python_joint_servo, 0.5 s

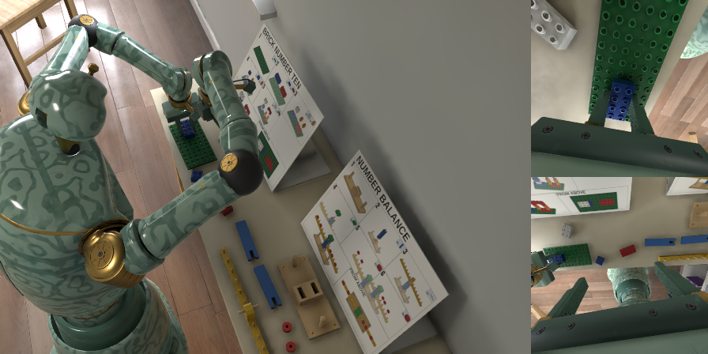R joints 130 11 -96 91 -99 109 -137, 465 4 282, 0 0 -100, 0 -100 0, 110. L joints 106 57 -115 113 105 -82 -16, 468 282 24, 1 1 -100, -99 12 -1, 31. Torso joints 223. Base. Camera 94 -888 1374, 29 52 -80, 86 -51 -2
right.servo_j([2.272, 0.191, -1.669, 1.582, -1.721, 1.901, -2.386])
right.gripper.move(0.110)
left.servo_j([1.855, 0.992, -2.000, 1.969, 1.833, -1.431, -0.281])
left.gripper.move(0.031)
torso.move(0.223)
base.move(0.000, 0.000, 0.000)

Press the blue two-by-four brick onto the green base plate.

right.servo_j([2.276, 0.191, -1.668, 1.583, -1.720, 1.903, -2.386])
left.servo_j([1.854, 0.995, -1.997, 1.967, 1.843, -1.430, -0.289])
left.gripper.move(0.044)
